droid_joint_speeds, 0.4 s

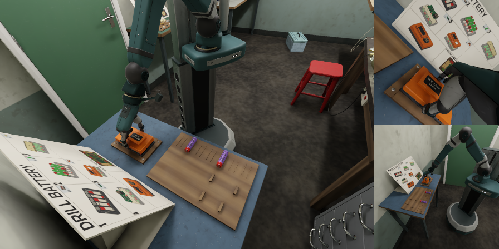R joints 60 37 108 -1 -4, 358 -500 44, -4 -1 -100, 54 -84 -1, 47, tips 14 4 124, 15 89 125, 6 45 62. Torso joints 636. Base. Camera 825 -463 522, -64 25 -72, 44 90 -8

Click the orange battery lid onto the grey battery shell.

[-0.01, 0.02, -0.01, -0.01, 0.01, 0.67, 0.000, 0.000, 0.000, 0.000, 0.000, 0.000, 0.000, 0.000, 0.000, 0.000, 0.000, 0.000, 0.000]
